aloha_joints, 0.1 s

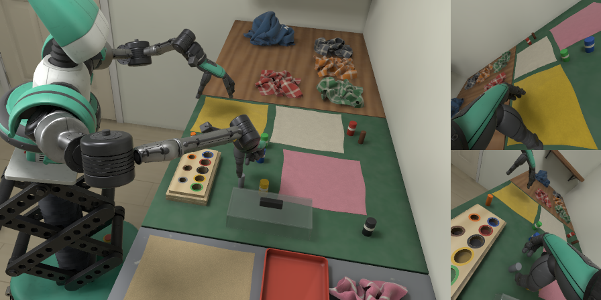R joints -43 122 50 95 134 -52 -48, 553 -218 917, -1 1 -100, 41 91 0, 44, tips 15 18 124, 23 77 125, 6 76 125, -10 40 66, -21 39 60. L joints 71 48 -45 121 48 -98 53, 527 160 938, 0 0 -100, -100 0 0, 96, tips 15 12 123, 21 -106 124, 4 -106 125, -13 -107 122, -28 -104 102. Torso joints 169. Base. Camera 327 -1072 1643, 16 78 -60, 99 -16 5
[1.237, 0.829, -0.780, 2.117, 0.846, -1.704, 0.921, 1.00, 0.015, 0.012, 0.123, 0.021, -0.106, 0.124, 0.004, -0.106, 0.125, -0.013, -0.107, 0.122, -0.028, -0.104, 0.102, -0.743, 2.136, 0.878, 1.660, 2.347, -0.900, -0.833, 0.45, 0.015, 0.018, 0.124, 0.023, 0.077, 0.125, 0.006, 0.076, 0.125, -0.010, 0.040, 0.066, -0.021, 0.039, 0.060, 0.169, 0.000, 0.000, 0.000]

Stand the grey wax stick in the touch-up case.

[1.237, 0.829, -0.780, 2.117, 0.846, -1.704, 0.921, 1.00, 0.015, 0.012, 0.123, 0.021, -0.106, 0.124, 0.004, -0.106, 0.125, -0.013, -0.107, 0.122, -0.028, -0.104, 0.102, -0.752, 2.131, 0.874, 1.665, 2.343, -0.888, -0.839, 0.36, 0.015, 0.022, 0.124, 0.023, 0.072, 0.125, 0.006, 0.071, 0.125, -0.010, 0.040, 0.066, -0.021, 0.039, 0.060, 0.169, 0.000, 0.000, 0.000]
